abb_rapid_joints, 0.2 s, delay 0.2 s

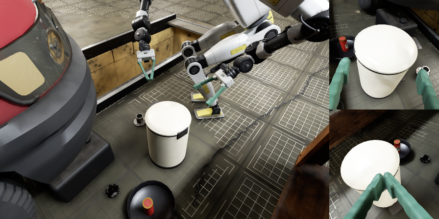R joints 99 -3 -108 72 -17 3 -122, 453 265 492, -13 80 -58, 99 12 -5, 0. L joints -22 29 -34 113 58 6 -153, 183 382 462, 80 25 -55, 30 -95 0, 124. Torso joints 184. Camera 414 1101 1083, -4 -71 -71, -100 5 0
T_ROB_R: MoveAbsJ [98.6,-2.6,-107.9,72.4,-16.8,2.6,-122.4], vmax, fine, tool0;
T_ROB_R: g_MoveTo 0.0;
T_ROB_L: MoveAbsJ [-22.5,29.5,-34.0,112.7,58.3,5.8,-152.9], vmax, fine, tool0;
T_ROB_L: g_MoveTo 124.0;
Set_torso [183.6];

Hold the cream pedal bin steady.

T_ROB_R: MoveAbsJ [100.5,-1.6,-107.0,76.1,-17.5,-0.3,-122.3], vmax, fine, tool0;
T_ROB_L: MoveAbsJ [-22.7,29.0,-33.3,113.2,58.2,7.6,-152.9], vmax, fine, tool0;
Set_torso [142.8];
